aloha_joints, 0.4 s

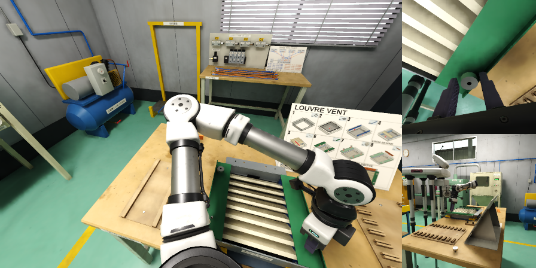R joints -13 109 82 136 66 71 -155, 372 -300 89, -17 -12 -98, 55 -84 0, 34. Torso joints 547. Base. Head 0 39. Camera 256 0 549, 78 0 -63, 0 -100 0
[-0.234, 1.897, 1.431, 2.382, 1.158, 1.236, -2.704, 0.31, 0.547, 0.000, 0.000, 0.000, -0.001, 0.681]

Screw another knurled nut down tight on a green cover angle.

[-0.190, 1.937, 1.440, 2.378, 1.167, 1.266, -2.701, 0.30, 0.547, 0.000, 0.000, 0.000, -0.001, 0.681]
